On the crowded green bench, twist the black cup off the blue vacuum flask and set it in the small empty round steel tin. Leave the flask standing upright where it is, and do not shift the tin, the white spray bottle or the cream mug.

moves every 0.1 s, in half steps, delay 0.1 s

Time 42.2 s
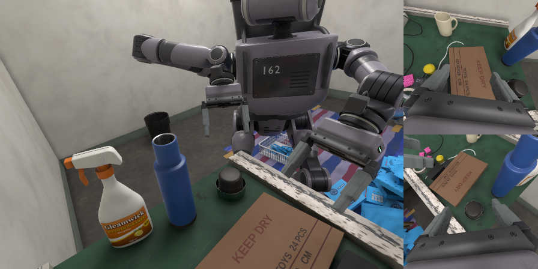C530 R507571373499577436400500501094e447520446 L537574321433565463452500588094e624565386

hold
hold
hold
hold
hold
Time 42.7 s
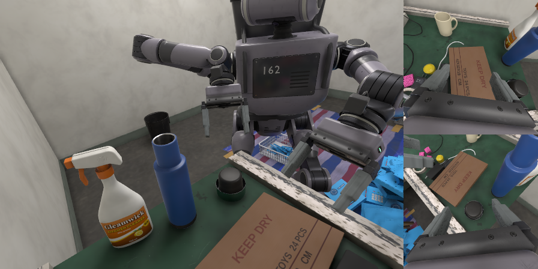C530 R507571373499577436400500501094e447520446 L537574321433565463452500588094e624565386

hold
hold
hold
hold
hold
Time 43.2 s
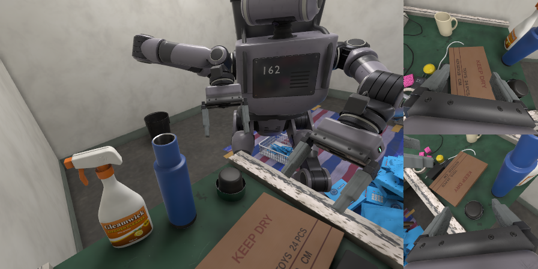C530 R507571373499577436400500501094e447520446 L537574321433565463452500588094e624565386

done
